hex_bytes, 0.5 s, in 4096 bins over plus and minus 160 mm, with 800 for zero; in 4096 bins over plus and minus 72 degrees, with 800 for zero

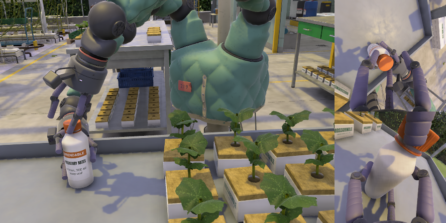R -238 368 637, 23 21 -95, -45 -85 -29, 81. L -239 266 652, -47 88 0, -88 -47 -1, 60. Camera 434, -1 36 93, 100 4 0

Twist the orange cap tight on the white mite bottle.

8008008008008008004268467E97E67F89B64CB6A5
